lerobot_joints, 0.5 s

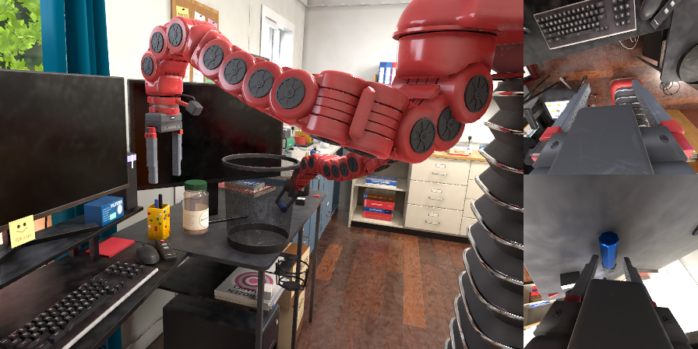R joints 32 18 9 8 18 -16 -158, 622 -672 30, 50 -42 -76, 85 38 35, 46. L joints 48 36 -30 5 18 -40 20, 655 169 321, 0 0 -100, 0 -100 0, 80. Torso joints 691. Camera 165 880 514, 33 -92 -22, -94 -35 4
{"right_j1.pos": 32.4, "right_j2.pos": 17.7, "right_j3.pos": 9.2, "right_j4.pos": 8.3, "right_j5.pos": 17.7, "right_j6.pos": -15.7, "right_j7.pos": -158.0, "right_grip.pos": 58, "left_j1.pos": 48.0, "left_j2.pos": 36.0, "left_j3.pos": -30.0, "left_j4.pos": 5.3, "left_j5.pos": 17.9, "left_j6.pos": -39.7, "left_j7.pos": 19.6, "left_grip.pos": 100, "t1.pos": 691.5}

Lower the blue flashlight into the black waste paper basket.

{"right_j1.pos": 32.8, "right_j2.pos": 17.9, "right_j3.pos": 8.9, "right_j4.pos": 7.7, "right_j5.pos": 17.8, "right_j6.pos": -15.2, "right_j7.pos": -159.1, "right_grip.pos": 49, "left_j1.pos": 47.9, "left_j2.pos": 36.0, "left_j3.pos": -29.9, "left_j4.pos": 5.2, "left_j5.pos": 17.9, "left_j6.pos": -39.7, "left_j7.pos": 19.6, "left_grip.pos": 100, "t1.pos": 691.5}
